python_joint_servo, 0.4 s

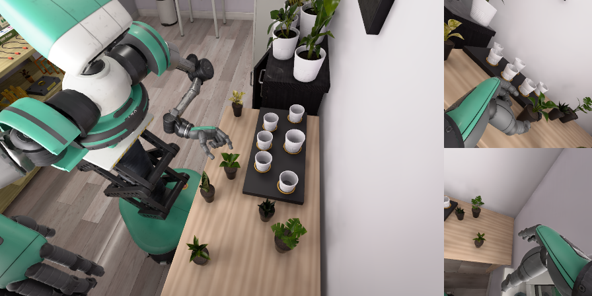R joints 78 109 -26 121 -72 85 -147, 372 -380 364, 2 14 -99, 99 -15 0, 96, tips 15 -12 123, 21 106 124, 4 106 125, -13 107 122, -28 104 102. L joints 34 49 -82 141 -48 -91 166, 405 72 77, 79 -55 -29, -57 -82 0, 40, tips 15 -9 125, 15 -85 126, 6 -43 75, -10 -40 67, -21 -39 60. Torso joints 187. Camera 645 -356 723, -30 54 -79, 91 40 -7
right.servo_j([1.355, 1.901, -0.447, 2.113, -1.262, 1.477, -2.560])
right.gripper.move(0.096)
right.move_thumb(0.015, -0.012, 0.123)
right.move_index(0.021, 0.106, 0.124)
right.move_middle(0.004, 0.106, 0.125)
right.move_ring(-0.013, 0.107, 0.122)
right.move_little(-0.028, 0.104, 0.102)
left.servo_j([0.600, 0.855, -1.437, 2.454, -0.835, -1.581, 2.902])
left.gripper.move(0.040)
left.move_thumb(0.015, -0.009, 0.125)
left.move_index(0.015, -0.085, 0.126)
left.move_middle(0.006, -0.043, 0.075)
left.move_ring(-0.010, -0.040, 0.067)
left.move_little(-0.021, -0.039, 0.060)
torso.move(0.187)

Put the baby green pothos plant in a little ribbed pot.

right.servo_j([1.355, 1.902, -0.448, 2.113, -1.262, 1.477, -2.561])
left.servo_j([0.607, 0.830, -1.424, 2.426, -0.820, -1.566, 2.896])
left.gripper.move(0.041)
left.move_thumb(0.015, -0.008, 0.124)
left.move_middle(0.006, -0.044, 0.075)
left.move_little(-0.020, -0.039, 0.059)
